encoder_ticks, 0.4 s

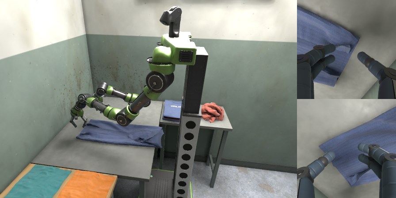R joints -11 19 95 -22 -80 -147, 623 -157 955, -1 0 -100, -91 41 0, 42, tips 0 -30 146, 12 29 147, -12 29 147. L joints -18 32 73 -23 -71 -144, 692 64 942, 0 0 -100, 96 29 0, 41, tips 0 29 146, 12 -28 146, -12 -29 147. Torso joints 678. Base. Camera 15 1112 1760, 13 -88 -46, -99 -15 2
1921,2263,3127,1794,1134,371,42,0,-30,146,12,29,147,-12,29,147,1843,2407,2875,1788,1239,412,41,0,29,146,12,-28,146,-12,-29,147,678,0,0,2048

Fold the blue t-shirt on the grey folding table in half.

1941,2340,2993,1812,1205,363,42,0,-30,146,12,30,147,-12,29,147,1853,2404,2882,1791,1237,406,41,0,29,146,12,-29,147,-12,-29,147,678,0,0,2048
